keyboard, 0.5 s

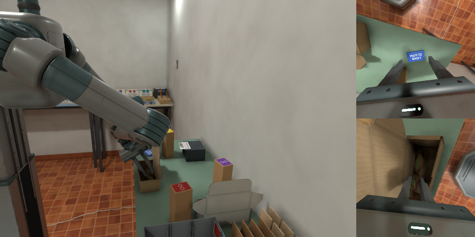R -127 588 937, 46 88 13, -85 47 -24, 27. L -167 550 1175, 20 97 14, -58 0 81, 90. Base. Camera 619, 1 31 95, 100 -3 0

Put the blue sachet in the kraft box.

R> a11 r8 s4 k2 j7
